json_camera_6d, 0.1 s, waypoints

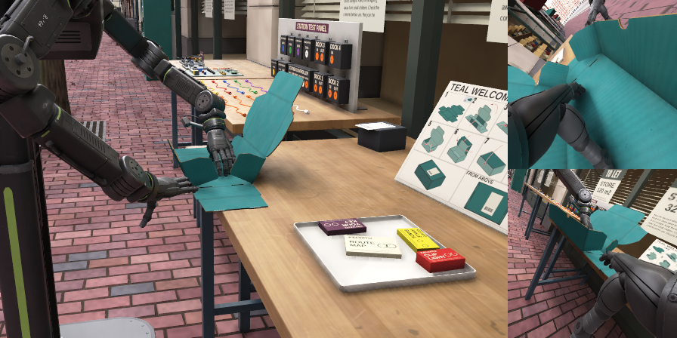R -200 91 1198, 4 74 67, 59 -55 58, 81, tips 13 -31 89, 18 110 90, 3 111 91, -11 111 87, -26 106 69. L -108 6 1497, 0 96 27, -32 -26 91, 81, tips 13 31 89, 18 -110 90, 3 -111 91, -10 -111 88, -26 -105 69. Base. Camera 1236, 1 -96 -29
{"right": {"position": [-0.200, 0.091, 1.198], "rotation": [-0.804, -0.375, 0.462, 0.594, -0.553, 0.584], "gripper": 0.081, "thumb": [0.013, -0.031, 0.089], "index": [0.018, 0.110, 0.090], "middle": [0.003, 0.111, 0.091], "ring": [-0.011, 0.111, 0.087], "little": [-0.026, 0.106, 0.069]}, "left": {"position": [-0.108, 0.006, 1.497], "rotation": [-0.947, 0.086, -0.310, -0.322, -0.255, 0.912], "gripper": 0.081, "thumb": [0.013, 0.031, 0.089], "index": [0.018, -0.110, 0.090], "middle": [0.003, -0.111, 0.091], "ring": [-0.010, -0.111, 0.088], "little": [-0.026, -0.105, 0.069]}, "base": [0.000, 0.000, 0.000]}

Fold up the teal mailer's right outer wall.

{"right": {"position": [-0.225, 0.113, 1.216], "rotation": [-0.707, -0.482, 0.517, 0.699, -0.587, 0.409], "gripper": 0.081, "thumb": [0.013, -0.031, 0.089], "index": [0.018, 0.110, 0.089], "middle": [0.003, 0.110, 0.090], "ring": [-0.010, 0.111, 0.088], "little": [-0.026, 0.105, 0.069]}, "left": {"position": [-0.110, 0.014, 1.502], "rotation": [-0.948, 0.078, -0.309, -0.318, -0.273, 0.908], "gripper": 0.081, "thumb": [0.011, 0.025, 0.094], "index": [0.018, -0.110, 0.090], "middle": [0.003, -0.094, 0.098], "ring": [-0.010, -0.111, 0.087], "little": [-0.026, -0.105, 0.069]}, "base": [0.000, 0.000, 0.000]}
